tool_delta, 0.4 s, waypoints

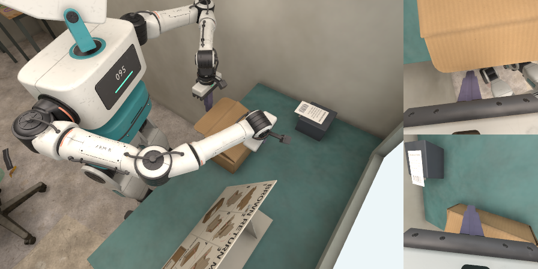R 180 749 506, 24 89 39, -59 45 -67, 0. L -22 761 684, 0 100 0, -63 0 -78, 0. Base. Camera 826, -6 81 59, 100 7 0

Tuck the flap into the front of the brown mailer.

R490501507500500501500 L528496458500500501500
